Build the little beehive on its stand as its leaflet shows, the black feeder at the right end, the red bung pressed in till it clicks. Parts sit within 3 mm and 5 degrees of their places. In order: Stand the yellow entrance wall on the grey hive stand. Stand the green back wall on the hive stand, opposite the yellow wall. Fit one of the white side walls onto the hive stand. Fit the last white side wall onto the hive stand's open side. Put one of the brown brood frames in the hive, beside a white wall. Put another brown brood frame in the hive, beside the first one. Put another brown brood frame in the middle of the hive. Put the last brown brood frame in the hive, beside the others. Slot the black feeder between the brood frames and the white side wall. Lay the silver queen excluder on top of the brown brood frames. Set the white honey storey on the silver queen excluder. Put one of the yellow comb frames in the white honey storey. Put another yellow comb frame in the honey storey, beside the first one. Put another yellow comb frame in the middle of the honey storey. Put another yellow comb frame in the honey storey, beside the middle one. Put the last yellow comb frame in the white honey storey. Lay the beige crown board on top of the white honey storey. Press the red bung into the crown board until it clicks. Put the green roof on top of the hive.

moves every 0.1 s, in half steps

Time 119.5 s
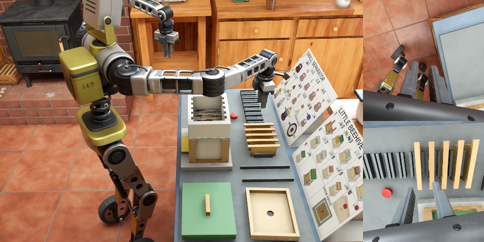C538 R580725557499600500513500401030e523665512 L477710649500600500587500450018e416643686

R532590522499532497500
R523596513499522497500
R514586508501512498500
R507564503
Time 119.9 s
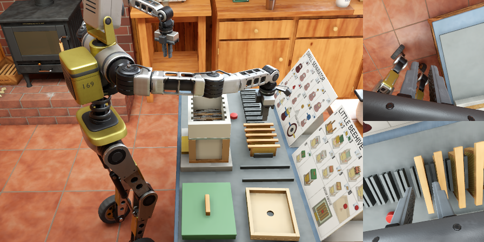C538 R584744560500600500498500400030e523675524 L477710649500600500587500450018e416643686

R502536501
R500514500500500500500
hold
hold
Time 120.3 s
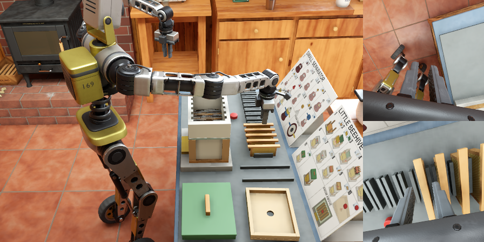C538 R584747560500600500498500400030e523677526 L477710649500600500587500450018e416643686

hold
R500516500
R498534499
R498536499
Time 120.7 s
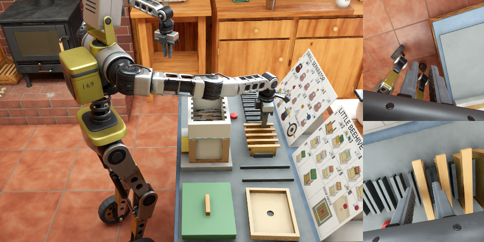C538 R584752560500600500498500400030e522679527 L477710649500600500587500450018e416643686

R498526499
R500512500
hold
hold
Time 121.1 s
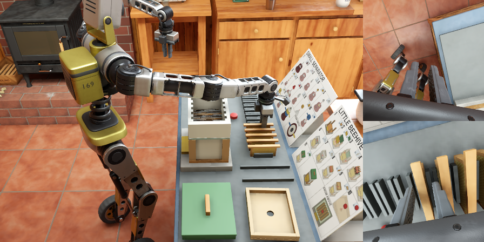C538 R584754560500600500498500400030e522681528 L477710649500600500587500450018e416643686

R500502500500500500482
hold
hold
hold
R500496500
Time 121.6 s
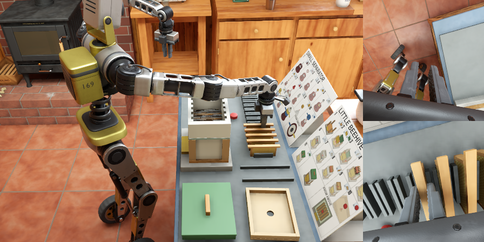C538 R584754560500600500498500400013e522681528 L477710649500600500587500450018e416643686

R500480500
R500456500
R500428500
R500406500
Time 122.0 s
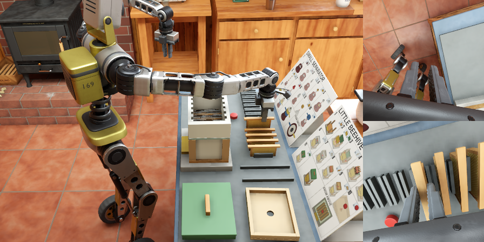C538 R584743560500600500498500400013e523676524 L477710649500600500587500450018e416643686

R500394500
R498392499e504442484
R494392498
R488392497
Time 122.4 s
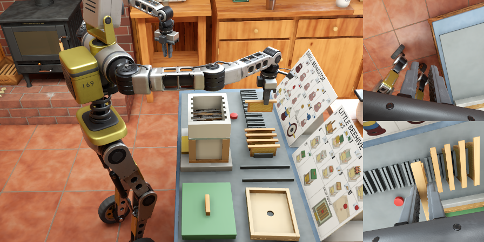C538 R583719560500600500498500400013e523664520 L477710649500600500587500450018e416642686

R474396496
R460400493
R442410488
R426424485
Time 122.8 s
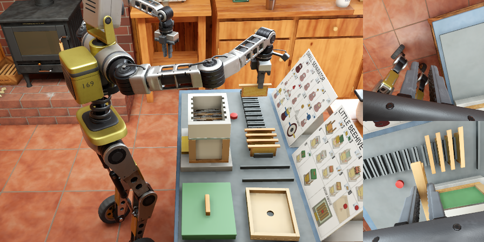C538 R575701558500600500498500400013e522655510 L477710649500600500587500450018e416642686

R412442484
R403454483
R398468481e473488433
R393478481
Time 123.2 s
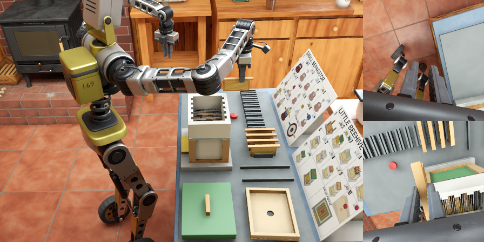C538 R555690555501600500498500400013e517651495 L477710649500600500587500450018e416643686

R392482480
R393484481
R402500482
R416516484
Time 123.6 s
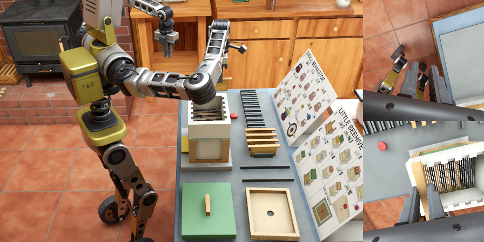C538 R531688550501600500498500400013e511652484 L477710649500600500587500450018e416643686

R447530492
R477536497
R496526500
R500508500499500502500
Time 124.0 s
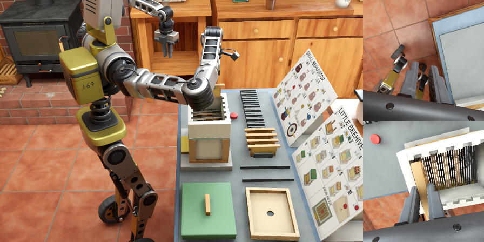C538 R526693549500600500498500400013e510655481 L477710649500600500587500450018e416643686

R500500500
hold
R500504500
R499516502
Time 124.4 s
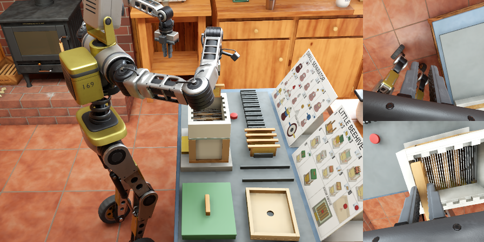C538 R526694549500600500498500400013e510655481 L477710649500600500587500450018e416643686

R499532502
R500548500
R500556500
R500548500
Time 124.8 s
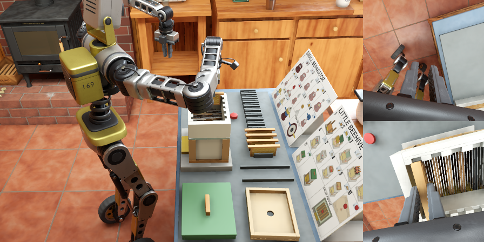C538 R526703549500600500498500400013e510658480 L477710649500600500587500450018e416643686

R500534500
R500522500
R500516500
R500516500e498494499
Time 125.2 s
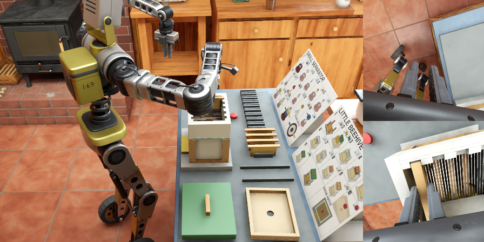C538 R526709549500600500498500400013e509660480 L477710649500600500587500450018e416643686

R500514500e499498497
R500506500e500502500
hold
hold
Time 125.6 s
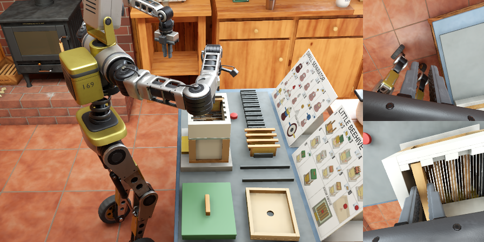C538 R526711549500600500498500400013e509660479 L477710649500600500587500450018e416643686

hold
R500500500500500500504
hold
R500496500
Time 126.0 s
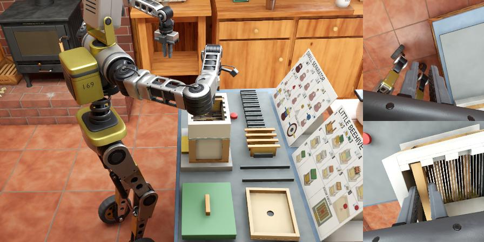C538 R526711549500600500498500400017e509660479 L477710649500600500587500450018e416643686

R500478500
R506458502
R529448503
R558450502500500500512
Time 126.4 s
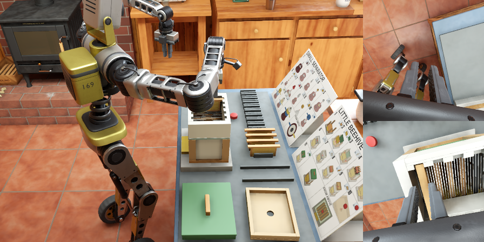C538 R530702550500600500498500400017e510658481 L477710649500600500587500450018e416643686

R584482501
R600518503
R606538504
R608542505e523504544
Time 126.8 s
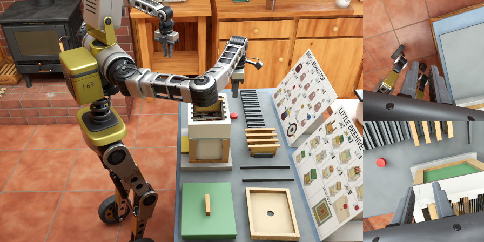C538 R548704550499600500498500400029e514658488 L477710649500600500587500450018e416643686

R604546503e524506548
R603552502e525512555
R595564504
R585576502
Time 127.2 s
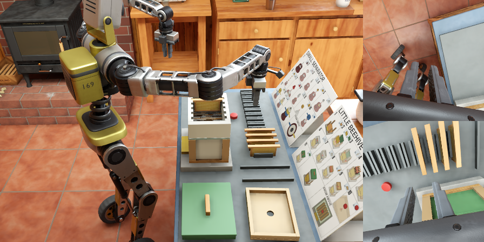C538 R572717551499600500498500400029e520660500 L477710649500600500587500450018e416643686

R570590502
R558598502
R540602501
R525598502
